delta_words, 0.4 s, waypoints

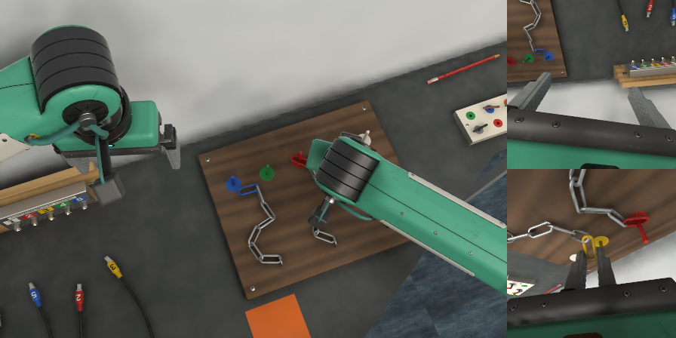R 157 802 332, 14 88 46, -96 0 28, 15. L -163 602 242, 0 100 0, -100 0 -6, 110. Camera 848, 0 93 36, 100 0 0

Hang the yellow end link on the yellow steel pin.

R left 8 up 3 away 6 tipaway 9 ccw 15 tipright 1 close 4 L down 1 tipaway 0
